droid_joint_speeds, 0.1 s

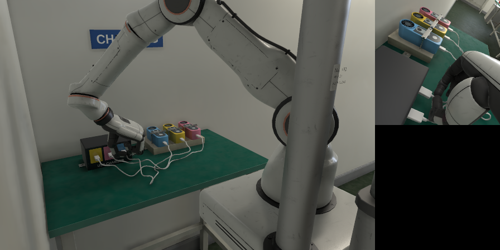R joints -37 42 89 -59 83 127, 606 228 42, 19 2 -98, -3 -100 -2, 0, tips 24 56 155, 27 74 158, 9 62 105, -14 57 93, -31 55 84. Torso joints 472. Base. Camera -277 476 460, 82 -47 -31, -50 -87 -1

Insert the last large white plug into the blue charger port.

[0.01, 0.02, -0.04, -0.01, 0.01, -0.02, 1.00, 0.010, 0.063, -0.020, 0.009, -0.061, -0.030, 0.002, 0.002, -0.016, 0.001, -0.004, -0.016, 0.007, 0.011, -0.009, 0.000, 0.000, 0.000, 0.00]
